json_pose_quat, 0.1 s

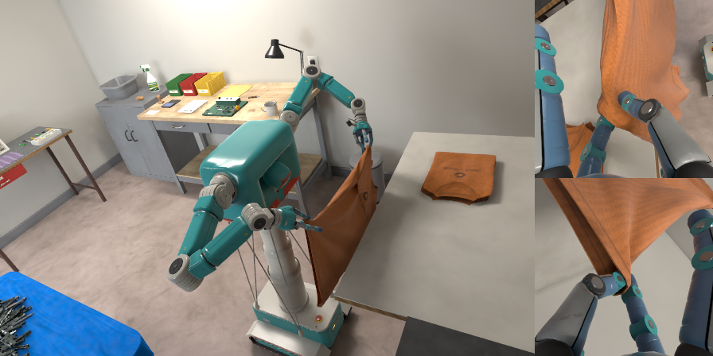R 367 -228 1137, 38 72 -58, 26 52 82, 0, tips 0 -2 123, 75 0 122, 0 4 127, -75 0 122. L 367 363 1060, 33 -72 -61, -88 -48 8, 0, tips 0 2 124, 83 0 119, 0 -11 126, -83 0 119. Base. Camera 952 -1074 2000, -54 65 -54, 84 50 -23
{"right": {"position": [0.367, -0.228, 1.137], "rotation": [0.112, 0.211, 0.863, 0.445], "gripper": 0.000, "thumb": [0.000, -0.002, 0.123], "index": [0.075, 0.000, 0.122], "middle": [0.000, 0.004, 0.127], "ring": [-0.075, 0.000, 0.122]}, "left": {"position": [0.367, 0.363, 1.060], "rotation": [0.255, 0.780, -0.444, 0.360], "gripper": 0.000, "thumb": [0.000, 0.002, 0.124], "index": [0.083, 0.000, 0.119], "middle": [0.000, -0.011, 0.126], "ring": [-0.083, 0.000, 0.119]}, "base": [0.000, 0.000, 0.000]}

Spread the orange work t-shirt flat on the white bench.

{"right": {"position": [0.370, -0.228, 1.135], "rotation": [0.114, 0.212, 0.863, 0.445], "thumb": [0.000, 0.028, 0.096], "index": [0.076, 0.000, 0.122], "middle": [0.000, -0.045, 0.079], "ring": [-0.076, 0.000, 0.121]}, "left": {"position": [0.370, 0.363, 1.058], "rotation": [0.253, 0.786, -0.436, 0.358], "thumb": [0.000, -0.031, 0.095], "index": [0.085, 0.000, 0.117], "middle": [0.000, 0.033, 0.081], "ring": [-0.084, 0.000, 0.117]}}
